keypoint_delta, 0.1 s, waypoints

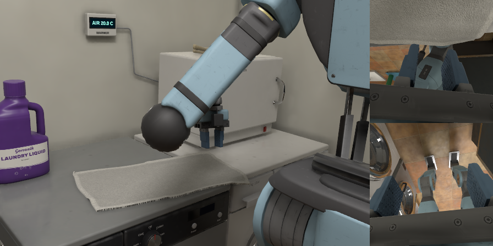R 807 297 1024, 0 100 0, 66 0 -75, 94. L 100 367 1105, 7 98 -18, 92 0 40, 35. Camera 1328, 1 27 96, 100 -5 0

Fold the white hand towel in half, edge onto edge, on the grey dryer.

R500500500 L553501511501499500502500499
